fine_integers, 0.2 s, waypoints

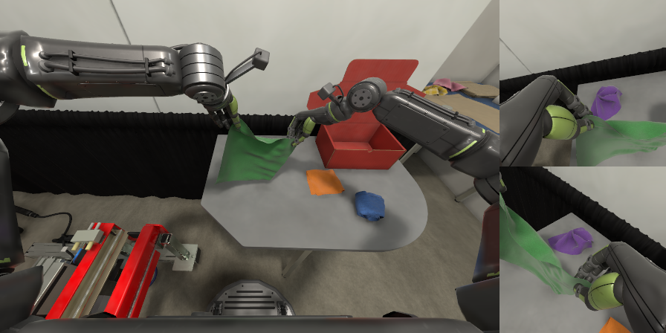R 523 -143 1009, -23 37 -90, 92 37 -8, 0, tips 16 43 122, 21 57 124, 4 59 125, -13 55 122, -27 56 109. L 517 38 1089, 16 -28 -95, -95 -32 -7, 0, tips 16 -38 126, 21 -52 126, 4 -51 127, -12 -47 121, -28 -49 109. Base. Head 0 48. Camera 102 -1 1360, 67 0 -74, 0 -100 0
52335,-14325,100868,-15425,-22432,-2450,10,1572,4275,12239,2140,5703,12432,399,5867,12451,-1276,5482,12206,-2747,5617,10937,51746,3773,108923,24090,-17504,4480,0,1604,-3843,12593,2138,-5247,12618,415,-5054,12651,-1229,-4685,12142,-2794,-4866,10914,0,0,0,-14,8366

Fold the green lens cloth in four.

51269,-15952,101871,-16428,-23301,-2016,0,1652,5228,11854,2081,5198,12236,414,5608,12352,-1278,5559,12207,-2740,5652,10939,50832,3008,108045,22673,-18714,4908,0,1703,-6002,11813,1999,-4017,12216,455,-4463,12343,-1201,-4765,12113,-2779,-4855,10909,3,-15,2,-11,8366
